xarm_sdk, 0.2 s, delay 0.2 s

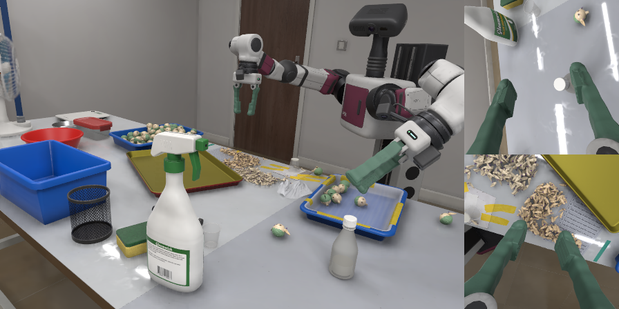R 529 69 195, 4 7 -100, 76 -65 -2, 37. L 407 659 187, 70 -10 -70, -56 -68 -47, 68. Camera 704 1179 402, -12 -94 -31, -99 11 5
right.set_servo_cartesian([528.5, 68.8, 195.5, -179.0, -4.8, 49.4])
right.set_gripper_position(314)
left.set_servo_cartesian([407.2, 659.1, 186.5, -146.5, -32.6, -59.2])
left.set_gripper_position(578)

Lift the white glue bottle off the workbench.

right.set_servo_cartesian([528.5, 68.7, 195.5, -179.1, -4.8, 49.4])
left.set_servo_cartesian([368.8, 684.5, 170.9, -155.2, -44.6, -42.8])
